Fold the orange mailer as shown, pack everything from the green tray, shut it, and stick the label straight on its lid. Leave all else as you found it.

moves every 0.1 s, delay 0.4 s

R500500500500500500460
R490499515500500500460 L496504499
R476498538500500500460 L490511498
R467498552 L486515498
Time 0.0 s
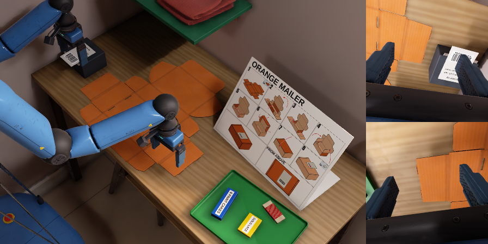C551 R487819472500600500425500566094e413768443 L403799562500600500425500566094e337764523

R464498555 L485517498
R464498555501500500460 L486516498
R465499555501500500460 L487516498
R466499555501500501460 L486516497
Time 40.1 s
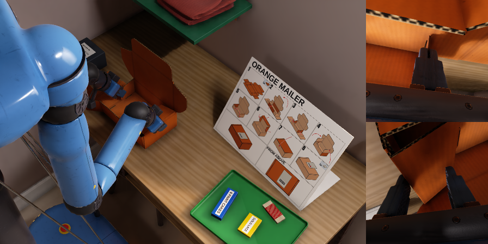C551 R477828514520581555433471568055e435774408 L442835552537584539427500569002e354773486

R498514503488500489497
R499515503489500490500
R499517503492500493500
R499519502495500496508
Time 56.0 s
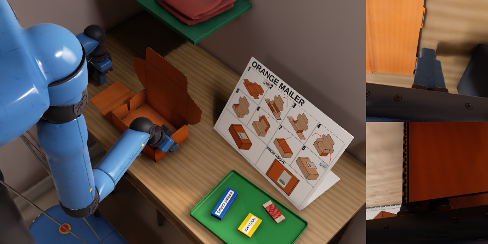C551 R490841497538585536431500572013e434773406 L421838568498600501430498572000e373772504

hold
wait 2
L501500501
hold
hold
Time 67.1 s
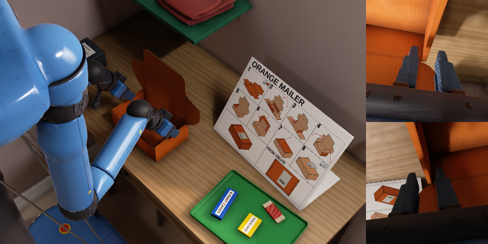C551 R490820498538585537430500572028e433773404 L451820537538585537430500572028e353773488

R528493454489495508500 L482495511499500501500
R533496446488494510500 L478494512
R535501447488494509500 L478494512
R538506448488495508500 L479495513
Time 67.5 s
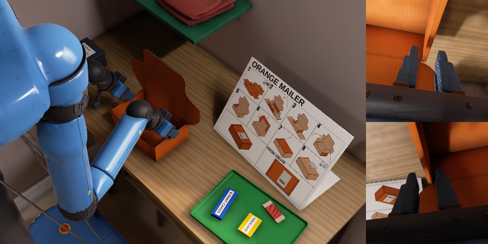C551 R491820496537585536430500571028e433773403 L451820538538585537430500572028e353773488

R539508449489495508500 L480495513499500501500
R539510450489494509500 L480495513
R539512450488494509500 L480495513
R540512450487493509500 L479495512500499501500
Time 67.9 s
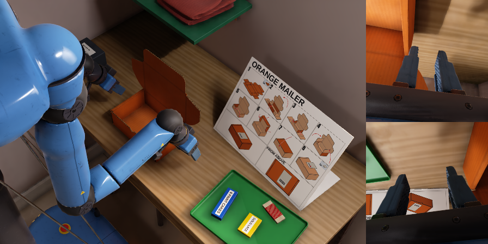C551 R506819473522595523423502564057e431773408 L441818543537585536430500572028e349772485

R537511453488492509500 L480494511
R523506471493495506500 L488497507500500501500
R508501490
L499500501
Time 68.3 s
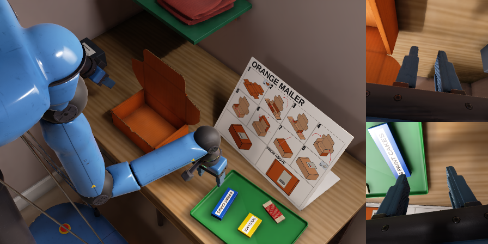C551 R523824451508599509418502557057e443774416 L432816548537586535430500572028e347772480

R500499500499500500500
hold
R500500500
R500504500
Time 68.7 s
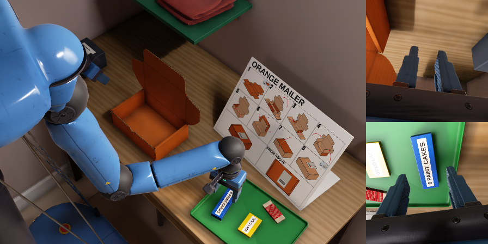C551 R532827441500600501414500551057e455772418 L428815551536587535430500572028e347771477

R501521501
R501537502500501500500
R500534501
R500523500
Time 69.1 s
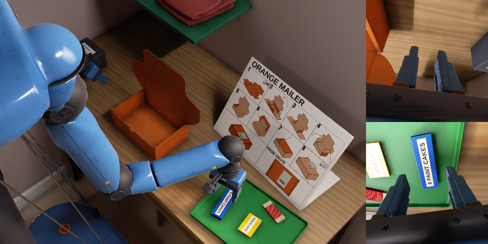C551 R531827441500600500414500551057e455772419 L427814551536587535430500572028e347771477

R500513500
R500507500
R500503500
hold
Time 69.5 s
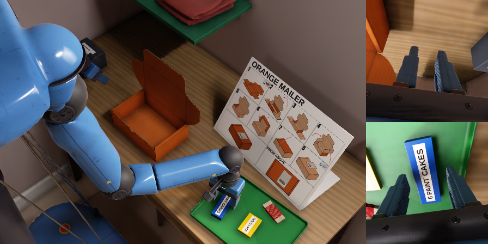C551 R532840442500600500415500552057e456772419 L427815551536587535430500572028e347771477

hold
R500500500500500500460
R500500500500500500460
R500500500500500500460
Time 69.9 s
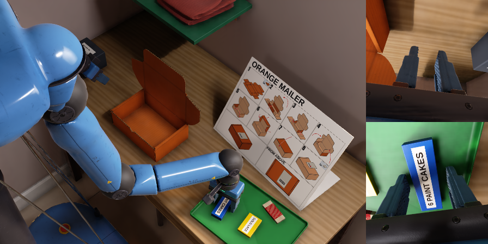C551 R532843442500600500415500552057e456772419 L427815551536587535430500572028e347771477

hold
R500499500500500500460
R500499500500500500460
hold
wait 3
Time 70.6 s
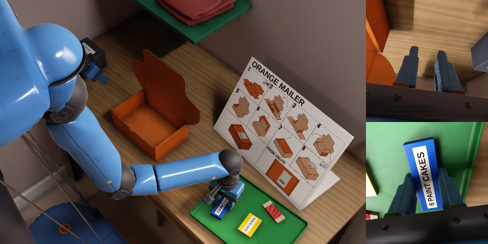C551 R532843442500600500415500552035e456772419 L427815551536587535430500572028e347771477

R494481506500497500500
R487464513500492500500
R476467525500485500500
R466477535500479500500
R463479540500477500500
R463478540500477501500
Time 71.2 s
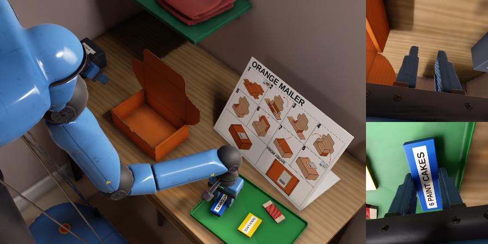C551 R530837444500600500413500549035e455772419 L427815551536587535430500572028e347771477

R463478539500477501500
R463477539501477501500
R462478540501476501500
R462480540500476501500
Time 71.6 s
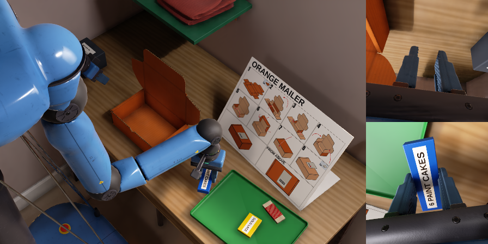C551 R516826459501600500402501521035e447773419 L427815551536587535430500572028e347771477

R461484542500476501500
R460489543500475500500
R460496542500475500500
R460504542501475501500
